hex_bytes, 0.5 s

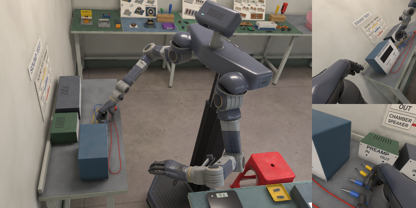R -199 1139 1214, 11 90 -41, -97 0 -25, 12, tips 17 28 106, 18 66 108, 6 43 74, -10 40 66, -22 39 60. L 118 942 711, -39 90 19, 81 44 -39, 96, tips 15 12 123, 21 -106 124, 4 -106 125, -13 -107 122, -28 -104 102. Base. Camera 1198, 6 62 78, 100 -9 0

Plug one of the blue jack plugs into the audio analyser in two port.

7AD801899800800800DF6800800800800800800800800800800800800800800800800800800800800800000800800800800800800800800800800800800800800800800800800
